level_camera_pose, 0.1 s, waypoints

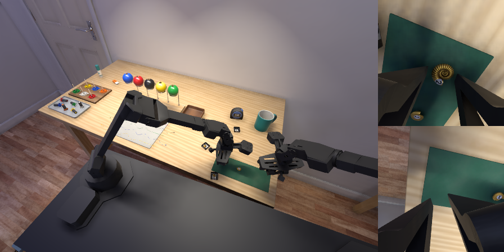R 325 625 334, 0 99 14, -100 1 -5, 18. L 160 690 427, 14 99 -4, 29 0 96, 31. Camera 707, 0 73 69, 100 0 0
R581656334500599514400501495018 L540673357514599496529500596031

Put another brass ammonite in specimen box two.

L540673357513599497528499596027
